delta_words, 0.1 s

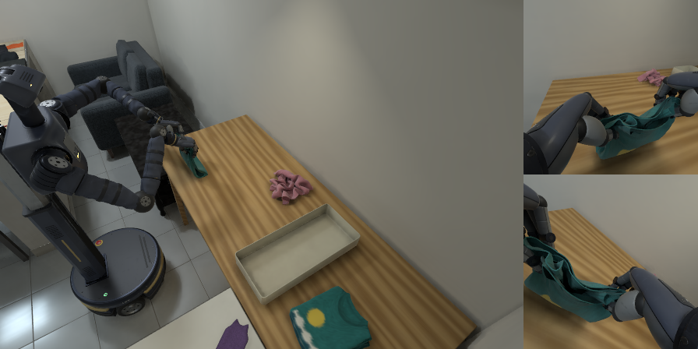R -368 932 1119, 8 100 5, 84 -9 53, 0, tips 17 42 123, 23 58 125, 4 56 125, -13 50 122, -27 52 110. L -441 930 1235, 41 77 -50, -84 10 -53, 2, tips 12 -33 126, 21 -52 126, 1 -50 127, -13 -47 122, -28 -49 109. Base. Camera 1896, 0 69 72, 100 0 0

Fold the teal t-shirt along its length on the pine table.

R left 11 down 13 near 7 tipaway 1 tipright 1t503533481i497479490m501489495r500501500l500500500 L left 11 down 13 near 8 tipaway 1 tipright 1 close 2t508452475i498524489m504513492r500499500l500500500 B500500500
